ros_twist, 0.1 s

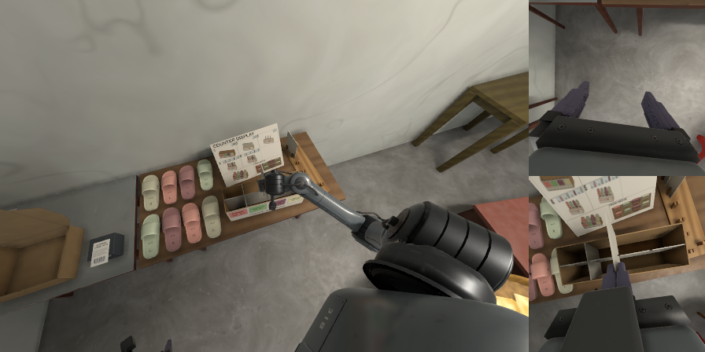R 442 -335 1072, 40 -27 -87, -55 -83 0, 6. L 326 328 1067, 35 14 -93, -48 -82 -30, 94. Base. Head -49 60. Camera 204 -50 1786, 33 -37 -87, -75 -66 0

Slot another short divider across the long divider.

right_twist: {linear: {x: 0.005, y: -0.003, z: -0.051}, angular: {x: 0.00, y: 0.00, z: 0.00}}
right_gripper: {position: 0.000}
left_twist: {linear: {x: 0.000, y: 0.000, z: 0.000}, angular: {x: 0.00, y: 0.00, z: 0.00}}
left_gripper: {position: 0.094}
cmd_vel: {linear: {x: 0.000, y: 0.000}, angular: {z: 0.00}}
head: {pan: 0.00, tilt: 0.00}
